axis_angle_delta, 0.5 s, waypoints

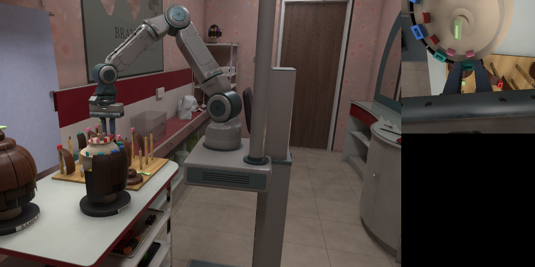R 463 180 1045, 0 0 -100, 99 12 1, 18. Base. Camera -76 1142 1355, 19 -94 -27, -98 -20 2

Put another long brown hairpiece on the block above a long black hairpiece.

position: 0.0 0.0 -1.3; rotation: -0.10 -0.98 0.18 0.1; gripper: 1.2
base: 0.0 0.0 0.0
